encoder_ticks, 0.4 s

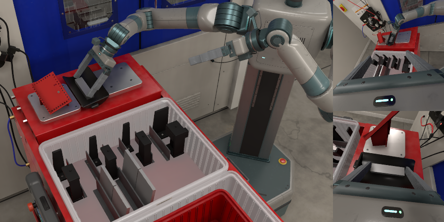R joints 135 120 -118 118 -132 80 43, 389 -775 188, 47 -47 -75, -71 -71 0, 128. L joints 86 -6 -45 90 -93 80 153, 499 -286 508, -8 -83 -56, -88 32 -34, 128. Torso joints 713. Camera 1586 -179 1286, -71 -14 -69, -24 97 4
3583,3415,701,3390,541,2957,2541,128,3026,1976,1541,3073,991,2954,3788,128,713

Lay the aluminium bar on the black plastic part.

3583,3389,784,3409,591,3036,2530,128,3025,1976,1541,3074,991,2954,3789,128,713
